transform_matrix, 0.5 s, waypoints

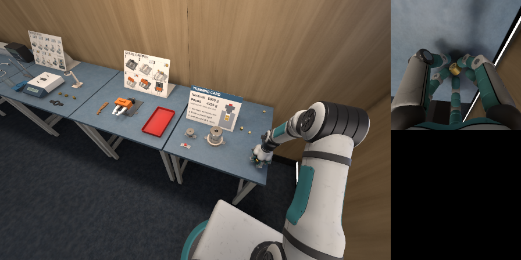R 565 98 16, 0 0 -100, -58 -81 0, 39, tips 0 -28 147, 17 -6 147, 16 22 146, -16 22 147, -18 -6 147. Base. Camera 7 224 905, 52 29 -80, 49 -87 0
matrix: 0.814 -0.581 0.001 0.565 -0.581 -0.814 -0.002 0.098 0.002 0.002 -1.000 0.016; gripper: 0.039; thumb: 0.000 -0.028 0.147; index: 0.017 -0.006 0.147; middle: 0.016 0.022 0.146; ring: -0.016 0.022 0.147; little: -0.018 -0.006 0.147
base: 0.000 0.000 0.000

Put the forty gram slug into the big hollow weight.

gripper: 0.040; index: 0.012 -0.003 0.147; little: -0.011 -0.003 0.146
